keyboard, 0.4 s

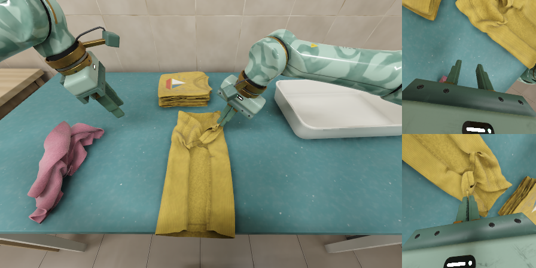R 64 327 338, -38 92 6, -77 -35 54, 3. L -215 260 320, 23 96 13, 35 5 -94, 35. Base. Head 0 49. Camera 416, 0 75 66, 100 0 0

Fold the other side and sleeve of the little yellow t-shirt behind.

R> d11 f4 q3 j2 z3
